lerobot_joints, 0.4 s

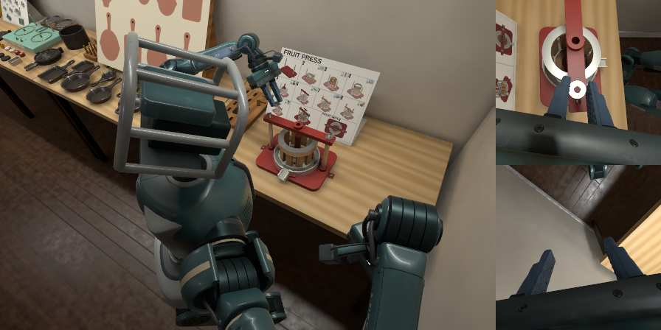R joints 156 70 -116 121 -52 109 -127, 288 -299 357, 1 1 -100, 0 100 1, 69. L joints 99 97 -79 118 -59 82 -40, 353 348 266, 26 -50 -83, -90 -44 -1, 23. Torso joints 365. Base. Camera 78 -414 896, 12 63 -77, 96 -28 -8
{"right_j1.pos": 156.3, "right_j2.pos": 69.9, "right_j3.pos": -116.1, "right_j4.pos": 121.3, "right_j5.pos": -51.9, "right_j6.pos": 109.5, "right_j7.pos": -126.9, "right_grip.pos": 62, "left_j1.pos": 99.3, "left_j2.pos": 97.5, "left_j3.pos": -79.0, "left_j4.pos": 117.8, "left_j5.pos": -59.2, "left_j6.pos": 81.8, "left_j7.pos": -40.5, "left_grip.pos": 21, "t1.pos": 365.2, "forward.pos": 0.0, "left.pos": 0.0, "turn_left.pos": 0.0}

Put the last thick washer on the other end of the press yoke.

{"right_j1.pos": 155.8, "right_j2.pos": 70.1, "right_j3.pos": -115.8, "right_j4.pos": 121.6, "right_j5.pos": -52.2, "right_j6.pos": 109.4, "right_j7.pos": -126.8, "right_grip.pos": 62, "left_j1.pos": 102.6, "left_j2.pos": 98.6, "left_j3.pos": -85.9, "left_j4.pos": 119.3, "left_j5.pos": -60.1, "left_j6.pos": 79.2, "left_j7.pos": -42.3, "left_grip.pos": 0, "t1.pos": 367.2, "forward.pos": -0.1, "left.pos": 0.2, "turn_left.pos": 0.0}
